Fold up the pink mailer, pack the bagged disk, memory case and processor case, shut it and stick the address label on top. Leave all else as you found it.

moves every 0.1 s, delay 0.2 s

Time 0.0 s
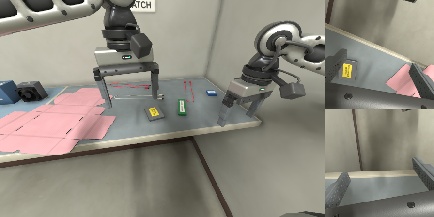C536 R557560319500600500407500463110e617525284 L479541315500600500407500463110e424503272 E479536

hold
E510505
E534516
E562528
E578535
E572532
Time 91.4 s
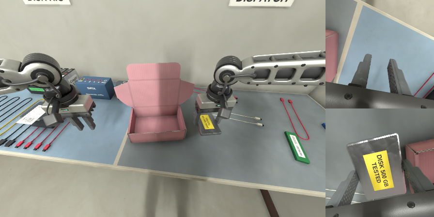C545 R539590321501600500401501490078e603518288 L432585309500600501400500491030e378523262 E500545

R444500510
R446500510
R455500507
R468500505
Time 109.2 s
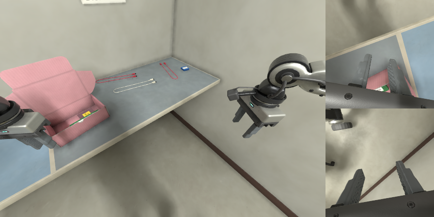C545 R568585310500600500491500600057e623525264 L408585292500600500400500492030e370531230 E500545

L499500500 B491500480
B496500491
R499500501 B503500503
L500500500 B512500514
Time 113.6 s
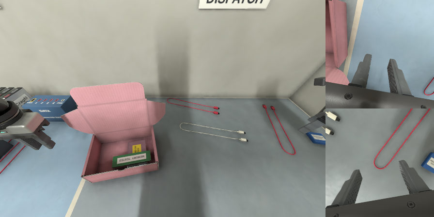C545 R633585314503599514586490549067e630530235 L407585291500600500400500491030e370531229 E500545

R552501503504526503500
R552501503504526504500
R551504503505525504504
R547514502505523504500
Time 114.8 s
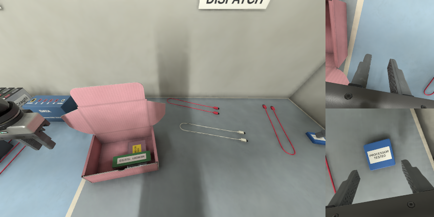C545 R675609317505597524598500478075e628534251 L407585291500600500400500491030e370531229 E500545

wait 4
R500500499
hold
hold
hold
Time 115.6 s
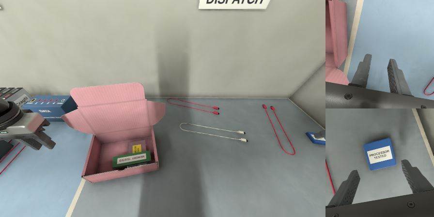C545 R675609316505597524598500478075e628534251 L407585291500600500400500491030e370531229 E500545

R505502511500498500500
R508505519500497500497
R505511516
R502515505500499500494
R501518500
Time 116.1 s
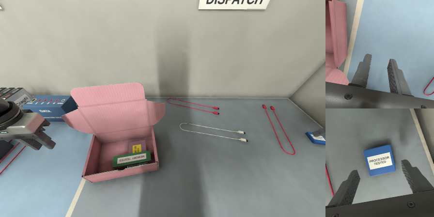C545 R677610320504597524598500481074e625537259 L407585291500600500400500491030e370531229 E500545

R500518500500500499496
R500512500
hold
hold
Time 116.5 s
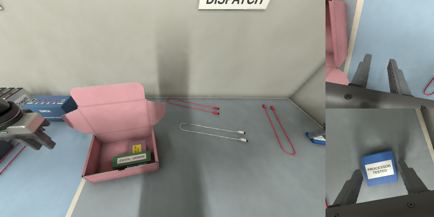C545 R677618322505597524598500482064e621543265 L407585291500600500400500491030e370531229 E500545

R500500500500500500494
hold
R500500500500500500494
hold
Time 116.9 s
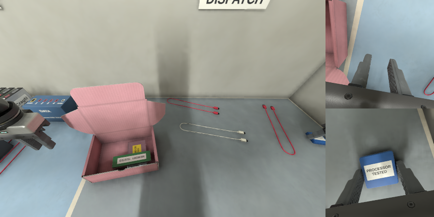C545 R677618322505597524598500481058e621544266 L407585291500600500400500491030e370531229 E500545

R500497501
R500483501
R500467500500500500494
R500455499
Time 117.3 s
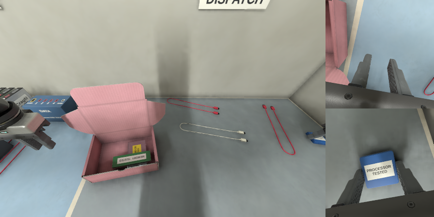C545 R677618322505597524598500481056e621543266 L407585291500600500400500491030e370531229 E500545

R500450499
R500451500
R500458500
R500475500
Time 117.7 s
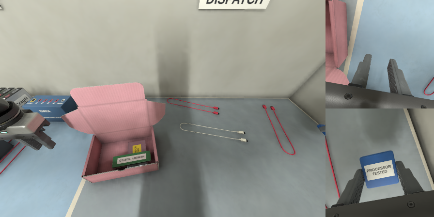C545 R678601322505597524598499481056e626533258 L407585291500600500400500491030e370531229 E500545

hold
R500500500
hold
R497500500
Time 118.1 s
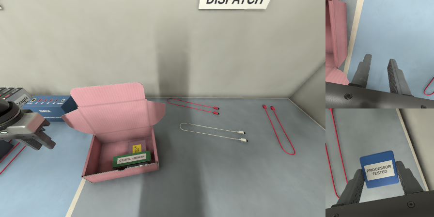C545 R678589322505597524598500481056e626529255 L407585291500600500400500491030e370531229 E500545

R483500499500499501500
R467499498500498501500
R454498497500498500500
R447498497500497500500
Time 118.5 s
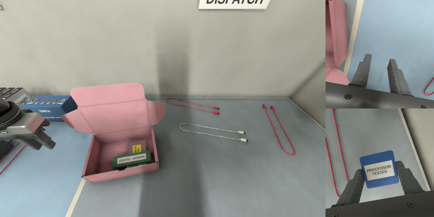C545 R675589321504597524598500482056e627529252 L407585291500600500400500491030e370531229 E500545

R443498498500497500500
R442498498500497501500
R442499497499496501500
R442499496499496501500e500504490
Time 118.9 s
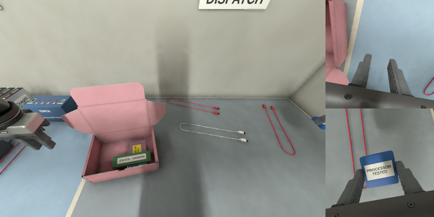C545 R654589320504597524599499485056e630530238 L407585291500600500400500491030e370531229 E500545

R442499497500497501500e500504494
R442499497500497501500e500502499
R442498497500497501500e500499504
R443498497500497500500
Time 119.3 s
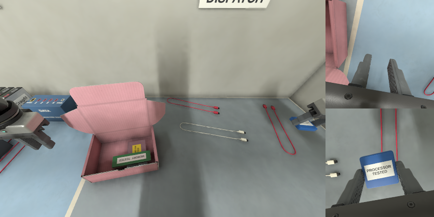C545 R629587318503597524599500490056e630531233 L407584291500600500400500491030e370531229 E500545

R443499497499496500500
R443499497499496501500
R444499497500497501500e498494523
R444498497500497500500e496490528 Le500497500
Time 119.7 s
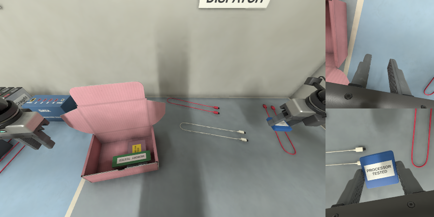C545 R605586317502597524600500495056e630530236 L407584291500600500400500491030e370531229 E500545

R443499497500497500500e493489534
R443498497500497500500e491490539
R443498497500497501500e486489543
R443498497500497501500
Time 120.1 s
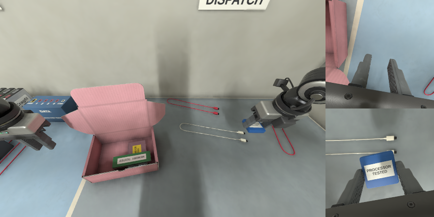C545 R578587315501597524600499500056e627526253 L407585291500600500400500491030e370531229 E500545

R444499496500497501500
R444499495500497500500
R444500492500497500500e465489549
R444500489500497501500e460491546
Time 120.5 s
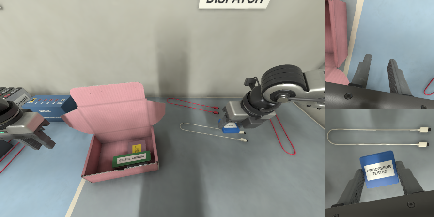C545 R557586313499597524600500504056e621522268 L407585291500600500400500491030e370531229 E500545

R445502485500497501500e459494542
R446503483500497501500e455496539
R447503481500497500500
R447503480500497500500
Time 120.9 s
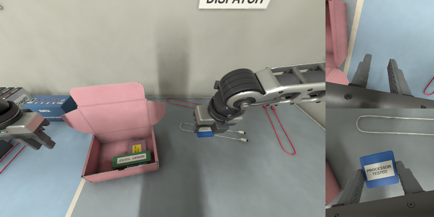C545 R533586308498597524600500508056e604519287 L407585291500600500400500491030e370531229 E500545

R447504480500497500500
R447504480500497501500
R447503480500497501500e441502516
R447503479500496501500e440500510
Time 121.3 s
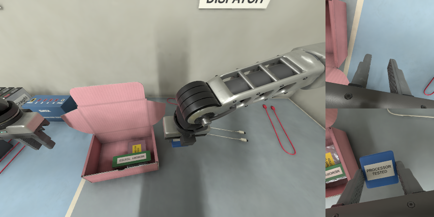C545 R510587300498597524599499512056e581519301 L407585291500600500400500491030e370531229 E500545

R447503479500496500500
R448503480500497500500
R457503484500498501500
R469502488500498501500
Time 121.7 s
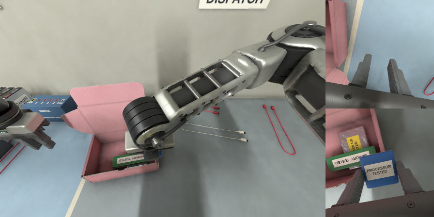C545 R485589290496597524598499518056e548520305 L407585291500600500400500491030e370531229 E500545

R483501493
hold
hold
hold
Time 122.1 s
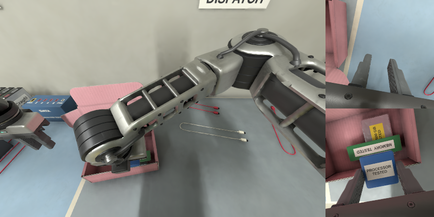C545 R474590285495597524598500520056e539522304 L407585291500600500400500491030e370531229 E500545

hold
R496502516
R493508529
R495525525
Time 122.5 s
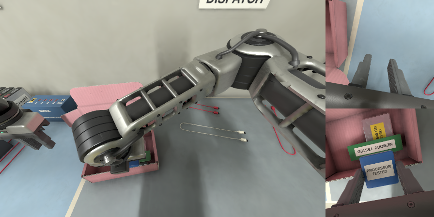C545 R474590285495597524598500520056e539522304 L407585291500600500400500491030e370531229 E500545

R497541512
R499545503
R500538500
R500523500
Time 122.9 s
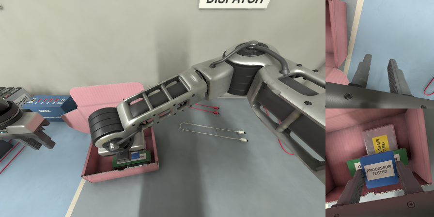C545 R471600294495597523598500520056e540528305 L407585291500600500400500491030e370531229 E500545

R500511500500500500515
hold
hold
hold
